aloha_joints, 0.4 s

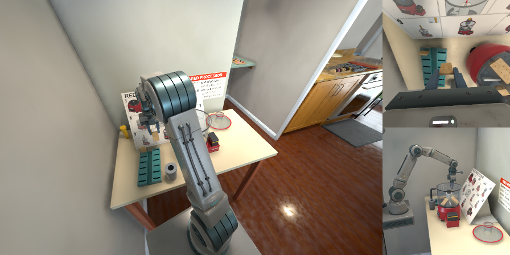R joints -9 24 -6 94 4 65 9, 560 41 191, -6 1 -100, -13 -99 0, 34. Torso joints 554. Base. Camera -3 110 684, 66 -36 -66, -48 -88 0
[-0.159, 0.422, -0.112, 1.644, 0.067, 1.141, 0.154, 0.31, 0.554, 0.000, 0.000, 0.000]

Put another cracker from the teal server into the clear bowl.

[-0.102, 0.354, -0.097, 1.465, 0.029, 1.475, -0.035, 0.29, 0.554, 0.000, 0.000, 0.000]
